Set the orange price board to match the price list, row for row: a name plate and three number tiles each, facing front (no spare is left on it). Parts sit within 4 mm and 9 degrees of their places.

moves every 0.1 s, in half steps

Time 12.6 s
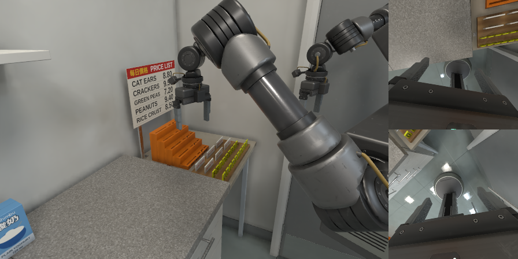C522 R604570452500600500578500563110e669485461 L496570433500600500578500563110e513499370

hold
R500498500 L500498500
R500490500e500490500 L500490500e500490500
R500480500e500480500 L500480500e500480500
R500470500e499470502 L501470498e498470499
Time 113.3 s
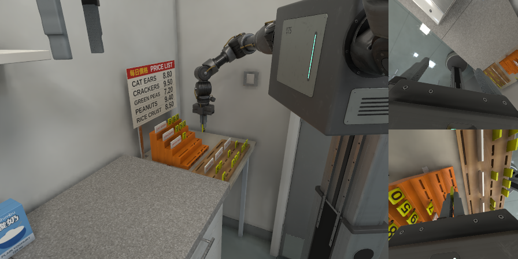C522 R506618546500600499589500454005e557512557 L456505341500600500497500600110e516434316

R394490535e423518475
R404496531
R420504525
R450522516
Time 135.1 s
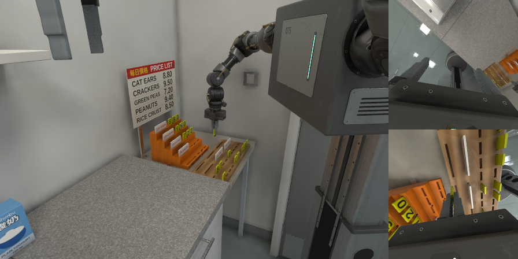C522 R522626545499600500589501454005e565510558 L456505341500600500497500600110e516434316

R385488472e419538479
R384492474e415534475
R394502473
R408510476
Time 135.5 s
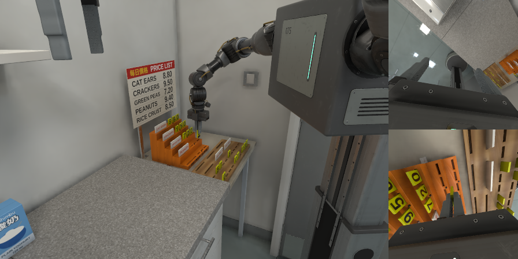C522 R499625540499600499589501454005e548517554 L456505341500600500497500600110e516434316

R429520481
R459534491
R483546496500500500500
R500542500
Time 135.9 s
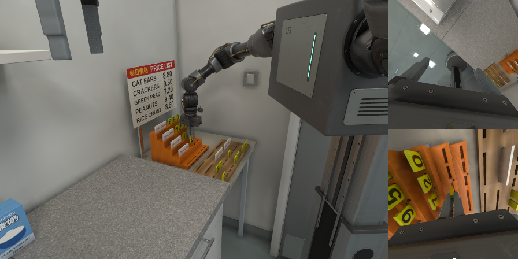C522 R491632538500600499589500454005e538523549 L456505340500600500497500600110e516434316

R500530500
R500514500
hold
hold
hold
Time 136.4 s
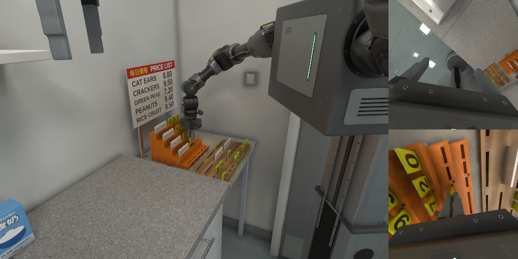C522 R491635538499600500589500454005e537526548 L456505341500600500497500600110e516434316

R500506500
R500512500
R500516500
R500516500
